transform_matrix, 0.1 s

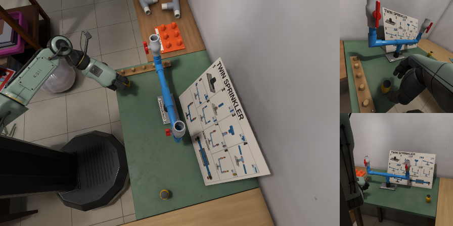R 476 221 93, 26 17 -95, 57 -82 0, 52, tips 20 20 148, 31 92 150, 8 92 149, -13 48 79. Base. Camera 595 -270 821, 8 34 -94, 96 -28 -2
matrix: 0.781 0.569 0.256 0.476 0.542 -0.822 0.174 0.221 0.309 0.003 -0.951 0.093; gripper: 0.052; thumb: 0.020 0.020 0.148; index: 0.031 0.092 0.150; middle: 0.008 0.092 0.149; ring: -0.013 0.048 0.079
base: 0.000 0.000 0.000

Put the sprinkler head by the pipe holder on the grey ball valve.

matrix: 0.781 0.569 0.256 0.480 0.542 -0.822 0.174 0.224 0.309 0.003 -0.951 0.093; thumb: 0.020 0.020 0.149; ring: -0.013 0.048 0.080
